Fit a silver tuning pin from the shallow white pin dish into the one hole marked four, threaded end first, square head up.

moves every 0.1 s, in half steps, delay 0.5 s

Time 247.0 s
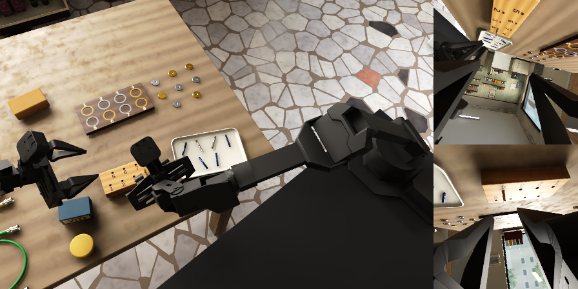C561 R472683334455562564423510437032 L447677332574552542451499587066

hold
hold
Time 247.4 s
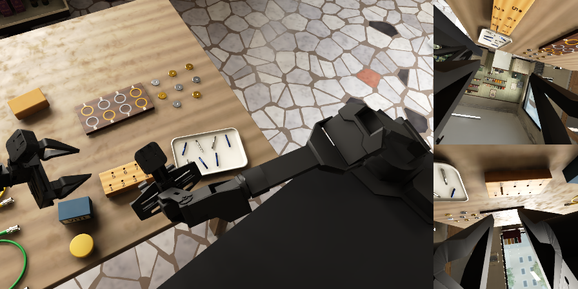C561 R475678328454562564424510436032 L445675331574552542452498587066

hold
hold
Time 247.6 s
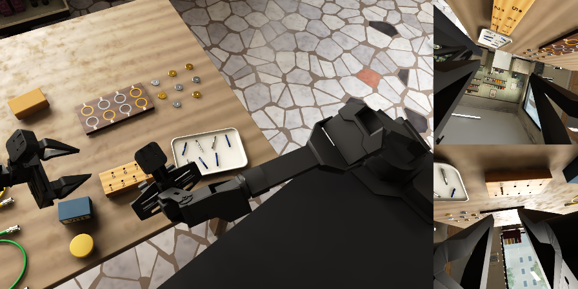C561 R475678328454562564424510436032 L445675331574552542452498587066

hold
hold
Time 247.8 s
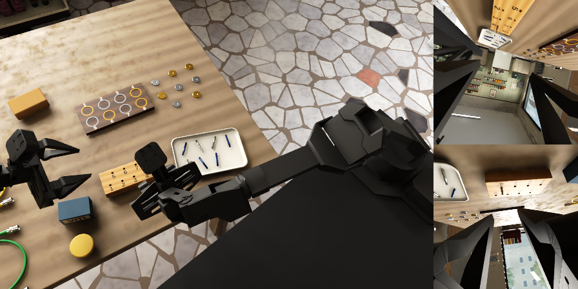C561 R475678328454562564424510436032 L445675331574552542452498587066

hold
hold
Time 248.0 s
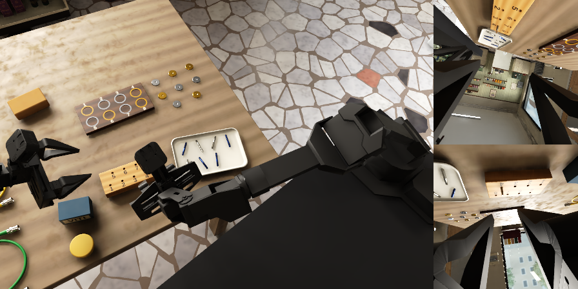C561 R475678328455562564424510436032 L445675331574552542452498587066

done
